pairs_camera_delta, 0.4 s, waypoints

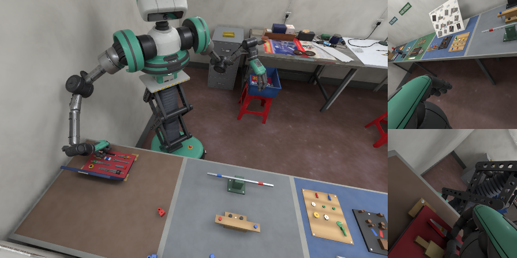R -512 144 1019, 18 64 74, 19 -76 61, 0, tips 18 35 106, 19 56 108, 7 45 63, -10 42 56, -22 42 51. L 344 -262 1014, -2 67 74, -57 -62 54, 96, tips 15 12 123, 21 -106 124, 4 -106 125, -13 -107 122, -28 -104 102. Base. Camera 1659, 2 -67 -74

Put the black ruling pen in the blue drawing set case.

R: position x=+0 y=+3 z=+2 rotation rx=-0.1 ry=+0.0 rz=+0.0 grip=-1 thumb thumb_x=+1 thumb_y=+8 thumb_z=-3 index index_x=+2 index_y=-8 index_z=-5 middle middle_x=+0 middle_y=+0 middle_z=+0 ring ring_x=+0 ring_y=-1 ring_z=+1 little little_x=+1 little_y=-1 little_z=+0 | L: position x=+0 y=+0 z=+0 | base forward=+0 left=+0 turn_left=+0.0
